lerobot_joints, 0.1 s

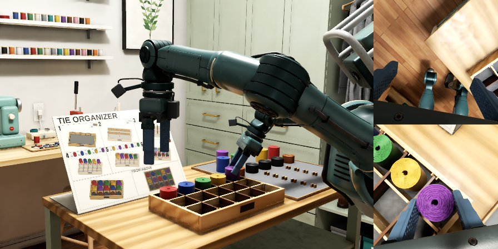R joints 66 89 -62 130 -101 66 26, 414 -326 81, 48 14 -86, 30 -95 1, 51. L joints 125 27 -112 68 -60 97 -142, 533 183 241, 0 0 -100, 0 -100 0, 110. Torso joints 268. Base. Camera 289 1025 443, 21 -97 -16, -98 -21 2
{"right_j1.pos": 66.5, "right_j2.pos": 88.7, "right_j3.pos": -62.5, "right_j4.pos": 130.2, "right_j5.pos": -101.1, "right_j6.pos": 66.1, "right_j7.pos": 26.3, "right_grip.pos": 46, "left_j1.pos": 125.0, "left_j2.pos": 26.5, "left_j3.pos": -111.8, "left_j4.pos": 68.4, "left_j5.pos": -59.7, "left_j6.pos": 97.2, "left_j7.pos": -142.1, "left_grip.pos": 100, "t1.pos": 268.4, "forward.pos": 0.0, "left.pos": 0.0, "turn_left.pos": 0.0}

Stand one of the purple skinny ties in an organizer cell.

{"right_j1.pos": 64.7, "right_j2.pos": 89.0, "right_j3.pos": -63.8, "right_j4.pos": 130.3, "right_j5.pos": -103.2, "right_j6.pos": 63.7, "right_j7.pos": 26.9, "right_grip.pos": 41, "left_j1.pos": 125.0, "left_j2.pos": 26.5, "left_j3.pos": -111.8, "left_j4.pos": 68.4, "left_j5.pos": -59.7, "left_j6.pos": 97.2, "left_j7.pos": -142.1, "left_grip.pos": 100, "t1.pos": 268.4, "forward.pos": -0.3, "left.pos": 0.0, "turn_left.pos": 0.0}
